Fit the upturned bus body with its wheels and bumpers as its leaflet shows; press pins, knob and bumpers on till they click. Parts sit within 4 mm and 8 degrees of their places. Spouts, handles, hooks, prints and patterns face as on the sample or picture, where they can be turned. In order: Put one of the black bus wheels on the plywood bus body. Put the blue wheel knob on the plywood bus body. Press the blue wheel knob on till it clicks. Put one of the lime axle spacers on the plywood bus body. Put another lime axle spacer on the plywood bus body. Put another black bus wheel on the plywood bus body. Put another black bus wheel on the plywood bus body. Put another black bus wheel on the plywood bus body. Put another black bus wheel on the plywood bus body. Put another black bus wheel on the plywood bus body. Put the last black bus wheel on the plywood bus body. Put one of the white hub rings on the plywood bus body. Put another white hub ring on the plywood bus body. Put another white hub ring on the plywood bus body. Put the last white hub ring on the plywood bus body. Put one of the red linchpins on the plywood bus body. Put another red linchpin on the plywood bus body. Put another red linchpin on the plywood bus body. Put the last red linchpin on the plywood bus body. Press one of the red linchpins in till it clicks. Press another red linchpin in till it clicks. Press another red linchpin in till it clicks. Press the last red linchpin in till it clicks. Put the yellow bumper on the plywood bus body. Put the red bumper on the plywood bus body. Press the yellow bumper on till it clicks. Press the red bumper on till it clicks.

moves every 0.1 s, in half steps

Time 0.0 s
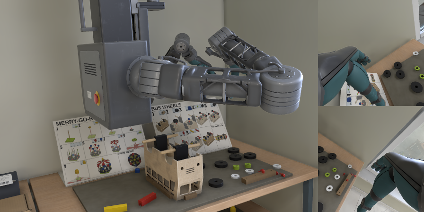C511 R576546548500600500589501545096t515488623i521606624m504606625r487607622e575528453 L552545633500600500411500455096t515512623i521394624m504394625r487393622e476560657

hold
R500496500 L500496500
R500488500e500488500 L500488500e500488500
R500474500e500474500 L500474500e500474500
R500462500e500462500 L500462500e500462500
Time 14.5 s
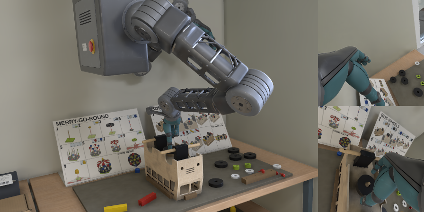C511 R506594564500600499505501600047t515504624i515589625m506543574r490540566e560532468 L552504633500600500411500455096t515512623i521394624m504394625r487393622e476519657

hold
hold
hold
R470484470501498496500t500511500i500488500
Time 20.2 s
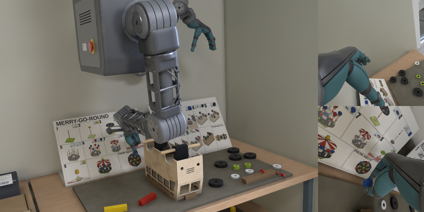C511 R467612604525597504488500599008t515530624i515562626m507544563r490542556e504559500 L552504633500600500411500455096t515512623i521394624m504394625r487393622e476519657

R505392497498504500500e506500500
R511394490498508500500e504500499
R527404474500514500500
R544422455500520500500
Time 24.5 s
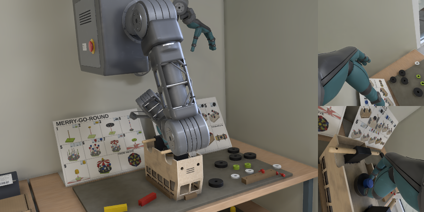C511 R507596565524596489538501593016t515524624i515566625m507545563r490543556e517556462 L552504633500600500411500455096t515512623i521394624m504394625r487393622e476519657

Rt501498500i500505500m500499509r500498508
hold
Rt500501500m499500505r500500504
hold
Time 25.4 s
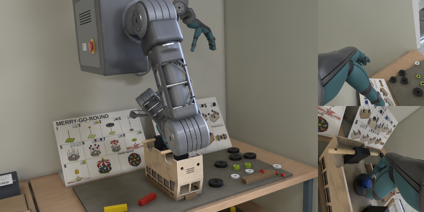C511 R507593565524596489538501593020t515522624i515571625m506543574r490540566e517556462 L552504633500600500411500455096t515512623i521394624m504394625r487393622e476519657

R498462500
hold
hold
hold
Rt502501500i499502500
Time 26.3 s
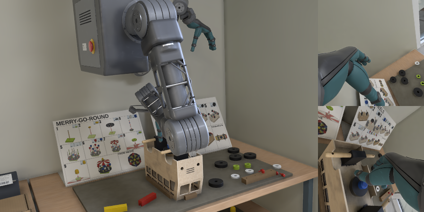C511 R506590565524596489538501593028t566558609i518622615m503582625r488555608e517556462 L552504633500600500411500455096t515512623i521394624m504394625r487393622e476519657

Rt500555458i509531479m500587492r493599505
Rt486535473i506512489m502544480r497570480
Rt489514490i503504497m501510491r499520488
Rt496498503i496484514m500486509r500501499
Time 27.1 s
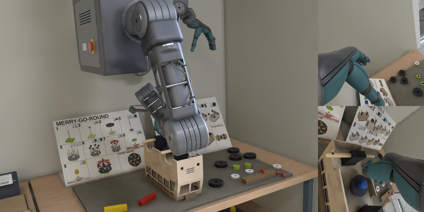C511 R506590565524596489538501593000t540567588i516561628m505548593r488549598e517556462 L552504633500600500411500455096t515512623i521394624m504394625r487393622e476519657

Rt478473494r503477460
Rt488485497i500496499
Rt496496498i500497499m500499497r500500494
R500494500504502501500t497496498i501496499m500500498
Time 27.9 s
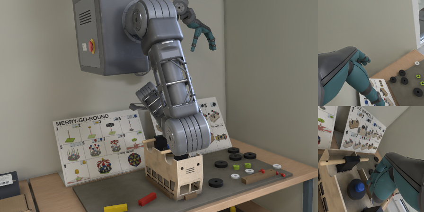C511 R507585564518598504543488589000t521544580i517548625m506544574r490540566e517554456 L552504633500600500411500455096t515512623i521394624m504394625r487393622e476519657

R502502492531510510500
R500516492531510510500
R500522494533508510500e503476453
R500522494529508509500e504478460
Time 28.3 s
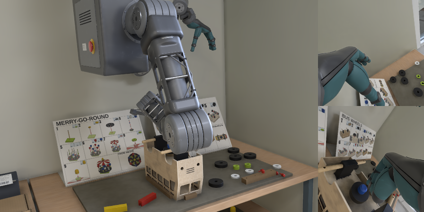C511 R506588564512596525550472582000t521544580i517548625m506544574r490540566e517549445 L552504633500600500411500455096t515512623i521394624m504394625r487393622e476519657

R501520494521506507500e498484473
R500514498513504505500
hold
hold
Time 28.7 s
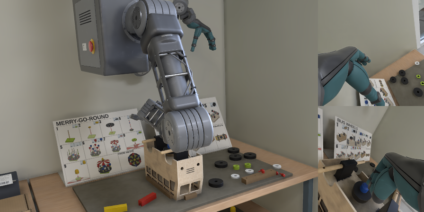C511 R506590563510594532553468578000t521544580i517548625m506544574r490540566e516547441 L552504633500600500411500455096t515512623i521394624m504394625r487393622e476519657

hold
hold
R500506500
R500512500
R500518500
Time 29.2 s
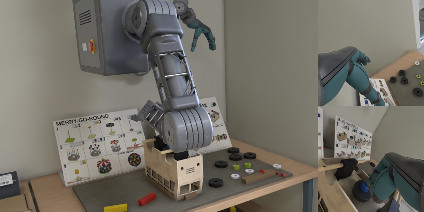C511 R506592563510594532553468578000t521544580i517548625m506544574r490540566e516547441 L552504633500600500411500455096t515512623i521394624m504394625r487393622e476519657

R498518500
R499522498
R497526495
R497528495
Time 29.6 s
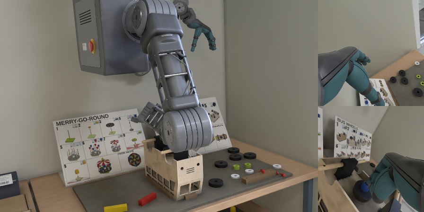C511 R506592564511594534553466578000t521544580i517549625m506544574r490540566e516547441 L552504633500600500411500455096t515512623i521394624m504394625r487393622e475519657

R497530495
R497530495
hold
Ri500499500
hold
R499524498496500501500
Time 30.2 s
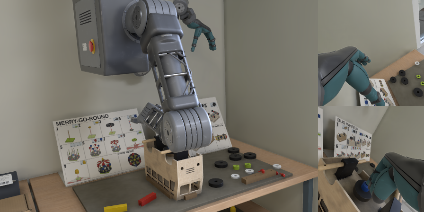C511 R506592564511593534553466577000t521544580i517548625m506544574r490540566e515547441 L552504633500600500411500455096t515512623i521394624m504394625r487393622e475519657

R499498498498500501500
R500466500500500500500i499500500
R500438500e508496500
R502430500i500501500e510496500
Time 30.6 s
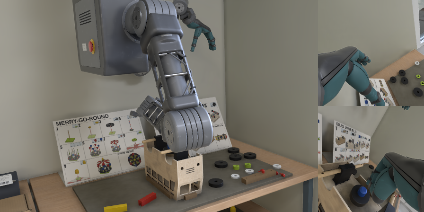C511 R506584563511593534553466577000t521544580i517548624m506544574r490540566e516547440 L552504633500600500411500455096t515512623i521394624m504394625r487393622e476519657

R502446500e508498502
R500464500
R498480500
Ri500502501
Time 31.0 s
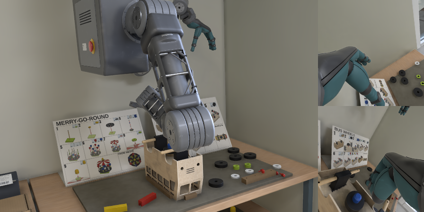C511 R506578563511593534553466577000t521544580i518545624m506544574r490540566e517547441 L552504633500600500411500455096t515512623i521394624m504394625r487393622e476519657

R500500502
hold
B501500500
B507500500
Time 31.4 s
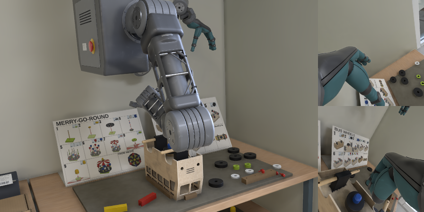C511 R507578564511593534553466577000t521544580i518547624m506544574r490540566e517547441 L552504633500600500411499455096t515512623i521394624m504394625r487393622e476519657

B519500500
B534500500
B547501501
B556501501
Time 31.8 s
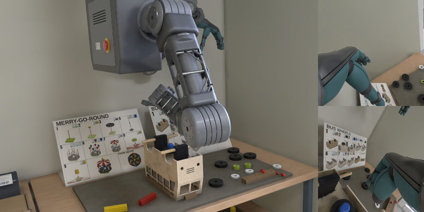C511 R519578570511593534553466577000t521544580i518547624m506544574r490540566e527547446 L565504640500600500411500455096t515512623i521394624m504394625r487393622e486519663

B562501501
B565500501
B565500501
B561501501
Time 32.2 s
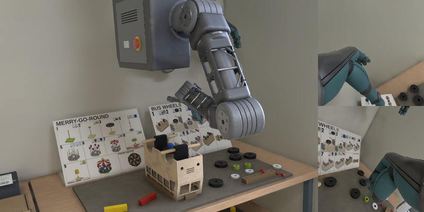C511 R543578583511593534553466578000t521544580i518547624m506544574r490540566e551547458 L588504652500600500411500455096t515512623i521394624m504394625r487393622e509519675

B554501501
B543500501
B530500500
B515500500
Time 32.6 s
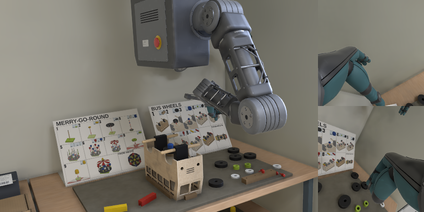C511 R558578591511593534553466578000t521544580i518547624m506544574r490540566e568547467 L603504660500600500411500455096t515512623i521394624m504394625r487393622e525519684

hold
hold
hold
hold
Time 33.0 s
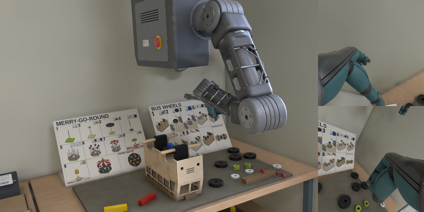C511 R557578590510593534553466578000t521544580i518547624m506544574r490540566e569547468 L602504660500600500411500455096t515512623i521394624m504394625r487393622e526519684

hold
hold
hold
Rt500501503i499504501
Rt499498520i498520504
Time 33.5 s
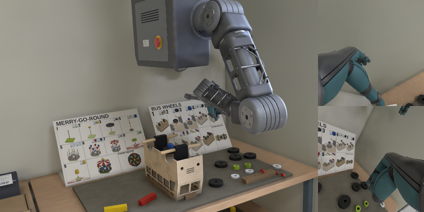C511 R558578590511593534553466578000t521544582i517548625m506544574r490540566e569547468 L602504660500600500411500455096t515512623i521394624m504394625r487393622e526519684

Rt496479540i497540504
Rt495455540i498551499
Rt495450525i499543496
Rt498464506
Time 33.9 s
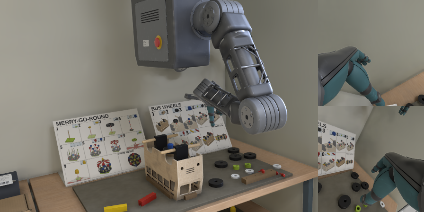C511 R558578590510593534553466578056t516500625i515598626m506544574r490540566e569547468 L602504660500600500411500455096t515512623i521394624m504394625r487393622e526519684

Rt499481498
hold
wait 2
Rt500499500
Rt500504501i500498501
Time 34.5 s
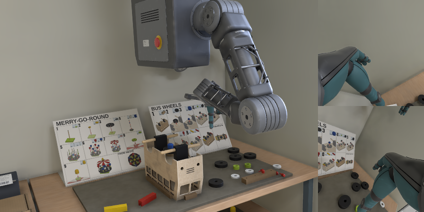C511 R558578590511593534553466578071t515488623i515604624m506544574r490540566e569547468 L602504660500600500411500455096t515512623i521394624m504394625r487393622e526519684

R510516501500500502500t500516501i500488501
R525538500499502506500t500513501
R543564501499502512500t500512500i500487500
R555582504497504520500i500489500
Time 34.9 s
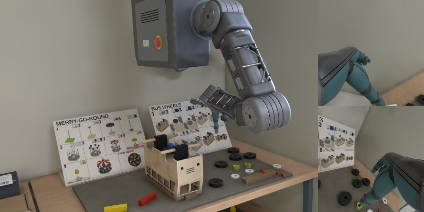C511 R563587591505594533555469578048t515504625i515590625m506544574r490540566e571546467 L602504660500600500411500455096t515512623i521394624m504394625r487393622e526519684

R563594504495506528500t500503498i500487500e537492507
R563596506496506532500t500510500i500488500e540494514
R561598505496506532500t500513500i500494500e539496518
R558598507496508532500t500512500i500495500e535502525
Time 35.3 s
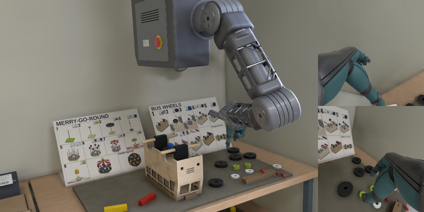C511 R575607591486594530564485576032t515514624i515578625m506544574r490540566e579545470 L602504660500600500411500455096t515512623i521394624m504394625r487393622e526519684

R553598509496508530500t500499500
R551600511497506528500t501510499i502483498m500500498r500500498
R537586509497504522500t500503500i500498500m500500501r500500499
R518562511497502514500m500500501r500500501
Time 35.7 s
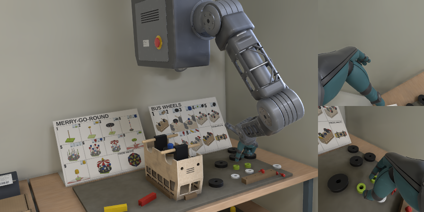C511 R583626594470591529568499573021t516520624i516569625m506544574r490540565e584546477 L603504660500600500411500455096t515512623i521394624m504394625r487393622e526519684

R502534507r500500501
R500514502500500502500
R500502500
hold
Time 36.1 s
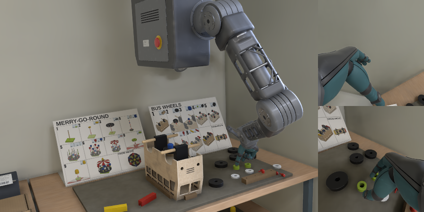C511 R583629594469591529568500573025t515519624i515574625m506544575r490540566e584547480 L602504660500600500411500455096t515512623i521394624m504394625r487393622e526519684

hold
R492508506
R484520514
R479530517
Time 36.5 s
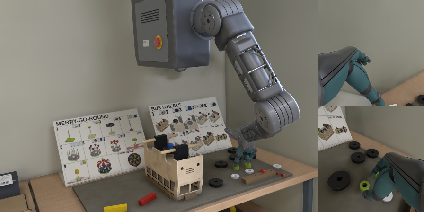C511 R581631596469591529568501573025t515519624i515574625m506544575r490540566e583549481 L602504660500600500411500455096t515512623i521394624m504394625r487393622e526519684

R484532514
R494526507
R497516503
R500508500
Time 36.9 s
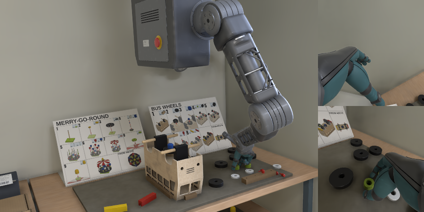C511 R580636598469591529568500573025t515519624i515574625m506544575r490540566e580551485 L603504660500600500411500455096t515512623i521394624m504394625r487393622e526519684

hold
hold
Rt500509500i500492500
Rt500513500i500488500
Rt500503500i500498500
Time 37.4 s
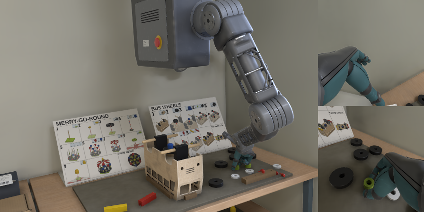C511 R580636597468591528568501573018t515521625i515566626m506544575r490540566e580551485 L602504660500600500411500455096t515512623i521394624m504394625r487393622e526519684

Rt500512498i501494498m500500498r500500499
R501504502t501520495i502487496m500500497r500500497
Rt502527493i503480494
Rt501522494m500500497r500500497
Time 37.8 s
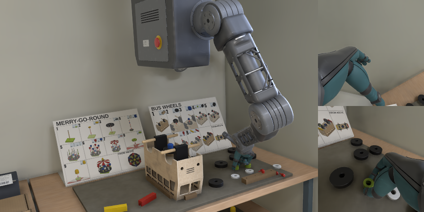C511 R580636597468591528568501573012t516526624i516563625m506544572r490540564e580551485 L602504660500600500411499455096t515512623i521394624m504394625r487393622e526519684

Rm500500497r500500497
Rm500500497
Rm500500497r500500497
Rm500500497r500500497
hold
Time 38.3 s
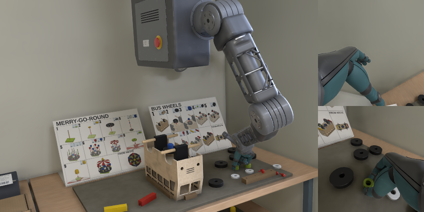C511 R580636597469591528568501573012t516526625i517563625m506544568r490540560e580551485 L602504660500600500411500455096t515512623i521394624m504394625r487393622e526519684

Rm500500497r500501497
R500494500
R498468500m500500497e512490486
R491436496499498496500t501517495i501486495m500501498r500501499e517482473
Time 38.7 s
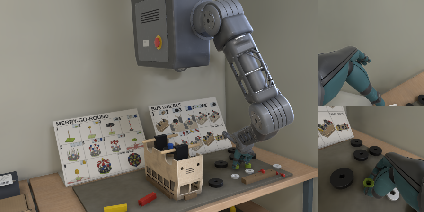C511 R579634597469591528568501573012t515527624i517564625m506544565r490541557e581551484 L602504660500600500411500455096t515512623i521394624m504394625r487393622e526519684

R477412484499494487500t501510498i500492498m500501498e509478457
R457402473500488477500t501509498i500493498r500501499e495478447
R443402465499484471500t501510498i501491498r500501499
R438406461498484468500t501513497i501488497
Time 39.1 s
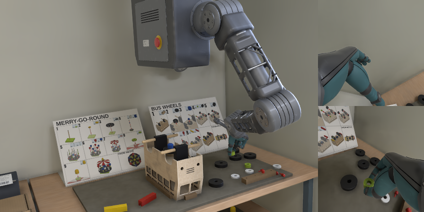C511 R573615592480594526562492578013t516527624i516565625m506545563r490542556e581546474 L602504660500600500411500455096t515512623i521394624m504394625r487393622e526519684

R436412461498482467500t501515496i502486496
R432418458499482465500t501517496i502484495
R432426458499482465500t501518495i503482494e478484464
R431434456497482464500t502520494i503481493
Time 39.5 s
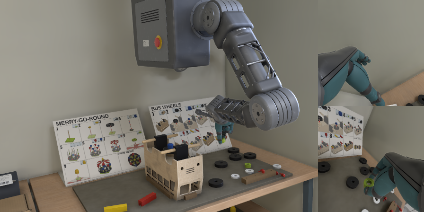C511 R560597584500597524549479585012t516528625i515565625m506545563r490543555e575543465 L602504660500600500411499455096t515512623i521394624m504394625r487393622e526519684

R431444456497482464500
R427452453497482464500
R424460452499482465500
R424466450499482465500t501519494i503482494e468486473
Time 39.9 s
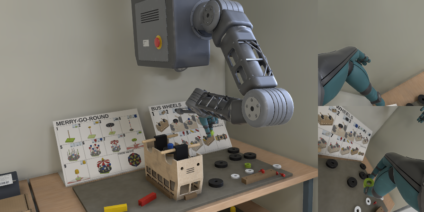C511 R546587574522595524531470590012t516528625i515564625m506545563r490543555e568540458 L602504660500600500411499455096t515512623i521394624m504394625r487393622e526519684

R424474450497482464500t501518494
R424478450497482464500t501519494i503481493
R423484447499480465500i503482494
R421488445499480465500t500513497i502488497
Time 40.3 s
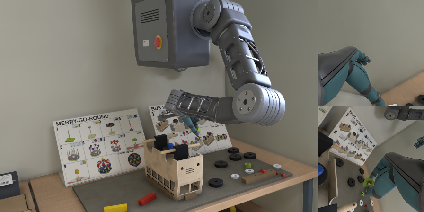C511 R531581564542587526511466593012t516527624i515564625m506545563r490543555e562537453 L602504660500600500411499455096t515512623i521394624m504394625r487393622e526519684

R421494447499482465500t500511497i502490497
R419498446499482465500t500508498i502492498e468498494
R417502444497482464500e469500498
R416504441497482464500e467502500
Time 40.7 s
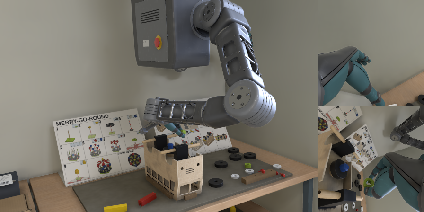C511 R516580552559574532490467594013t515527624i516565625m506545563r490543555e555536451 L602504660500600500411499455096t515512623i521394624m504394625r487393622e526519684

R412506440499482465500
R411510438499482465500
R407512435497482464500
R412524439496484466500
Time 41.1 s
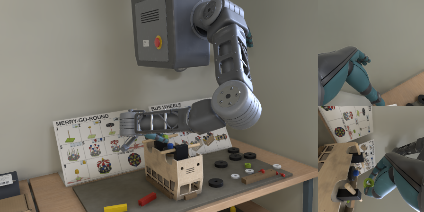C511 R498581540571558540470474592013t515527624i516565625m506545563r490543555e546536452 L602504660500600500411499455096t515512623i521394624m504394625r487393622e526519684

R434550452498484468500t501510498i501490497
R466566473499486473500t501512497i501488496
R501558494499490481500t501514496i501486495
R521536507499494489500t501517496i502484495
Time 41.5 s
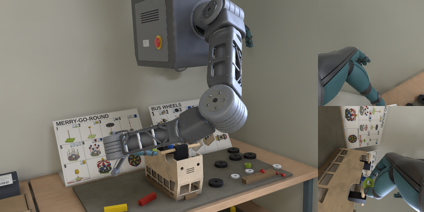C511 R489591534577544547457481588013t515527624i515564625m506545563r490543555e541540456 L602504660500600500411499455096t515512623i521394624m504394625r487393622e526519684

R518516509t501517495
R507504504t501511497i502490497
Rt501508498i501492498
hold
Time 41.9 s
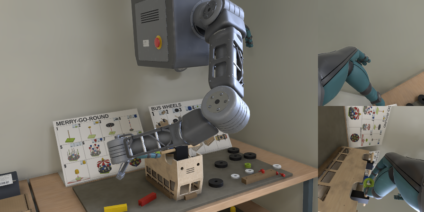C511 R491593535577542547456482588013t515527624i516564625m506545563r490543555e542540456 L602504660500600500411500455096t515512623i521394624m504394625r487393622e526519684

R502500500
R506500501498500501500
R510502502497500503500
R514502503
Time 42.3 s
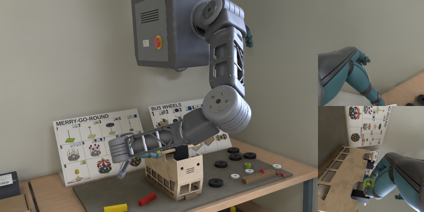C511 R493593535577544547456483588013t516527624i515565625m506545563r490543555e543540456 L602504660500600500411500455096t515512623i521394624m504394625r487393622e526519684

R516500508
R524500512
R531500516
R535500517
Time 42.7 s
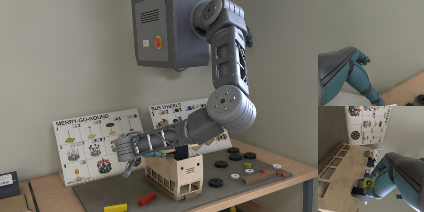C511 R497593537577544547456483588013t516527624i515565625m506545563r490543555e546539455 L602504660500600500411500455096t515512623i521394624m504394625r487393622e526519684

R537500518
R535500517
R533500517
R524500512
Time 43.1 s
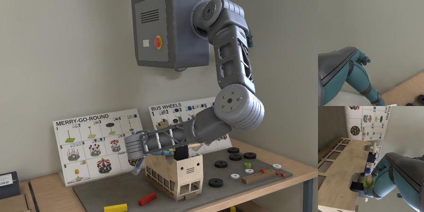C511 R504593541577544547456483588013t516527624i515565625m506545563r490543555e551539454 L602504660500600500411500455096t515512623i521394624m504394625r487393622e526519684

R515500508
R507500504
hold
hold
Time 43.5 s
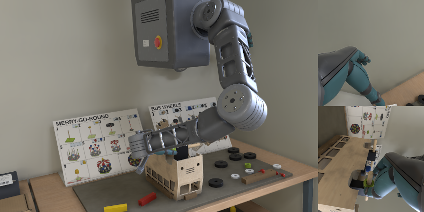C511 R506593542577544547456483588013t516527624i515565625m506545563r490543555e552539454 L602504660500600500411500455096t515512623i521394624m504394625r487393622e526519684

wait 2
Rt499508499
Rt500503499i501496499
Rt500499500i500501500
Rt501498500i500503500
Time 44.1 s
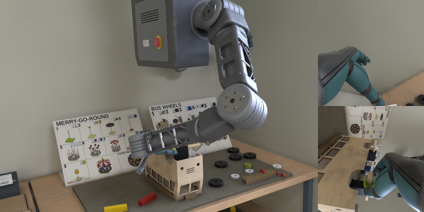C511 R506593542577544547456483588014t515525624i515565625m506545563r490543555e552539454 L602504660500600500411500455096t515512623i521394624m504394625r487393622e526519684

Rt501496500i500505500
Rt500495500i500506500m500499504r500499503
Rm500498507r500497506
Rt499498500m500498508r500498508
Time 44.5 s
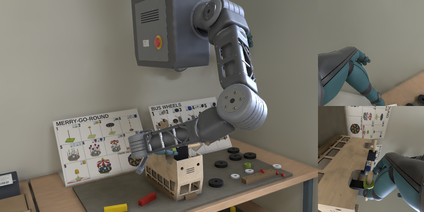C511 R506593542577544547456483588022t516521624i515571625m506544566r490542558e552539454 L602504660500600500411500455096t515512623i521394624m504394625r487393622e526519684

Rm500500506r500498506
Ri500501500m500501505r500500505
hold
hold
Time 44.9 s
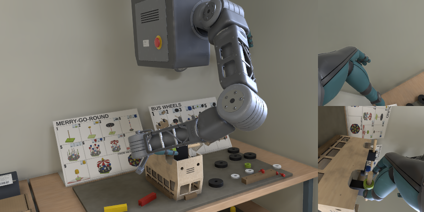C511 R506593542577544547456483588023t515520625i515573625m506544573r490540565e552539454 L602504660500600500411500455096t515512623i521394624m504394625r487393622e526519684

Rm500500501
Rt500499500i500501500
R486490490
R468478479
R484464492
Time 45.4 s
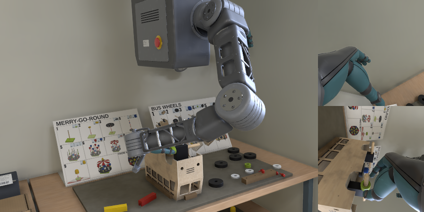C511 R503590540576544547456483588024t515520625i515574625m506544574r490540566e550538453 L602504660500600500411500455096t515512623i521394624m504394625r487393622e526519684

R527456523
R572460549e545490493
R590470560
R593478563
